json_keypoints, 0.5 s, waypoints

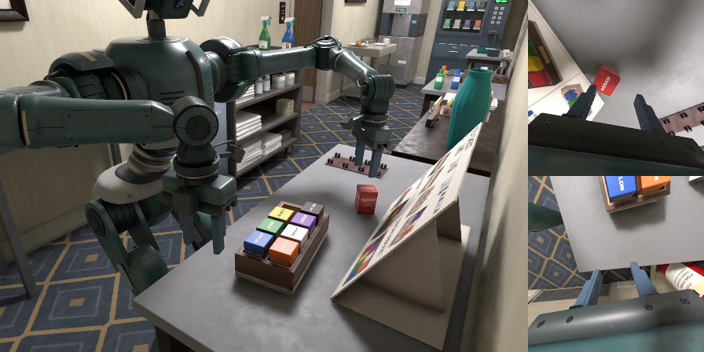R 383 -260 150, 1 1 -100, 99 13 1, 49. L 490 256 122, 0 0 -100, -75 66 0, 64. Base. Camera 732 -622 516, -48 76 -44, 84 55 2
{"right": {"points": [381.1, -261.1, 270.3, 348.5, -264.3, 149.8, 416.7, -255.5, 150.8]}, "left": {"points": [490.6, 256.0, 242.4, 459.0, 283.7, 122.4, 521.9, 227.9, 122.4]}, "base": [0.0, 0.0, 0.000]}

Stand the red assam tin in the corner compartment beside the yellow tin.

{"right": {"points": [380.7, -286.3, 267.4, 347.5, -290.5, 147.2, 415.7, -281.7, 147.7]}, "left": {"points": [508.2, 243.9, 226.3, 485.6, 279.3, 106.4, 530.9, 208.5, 106.3]}, "base": [-0.2, -0.1, 0.000]}
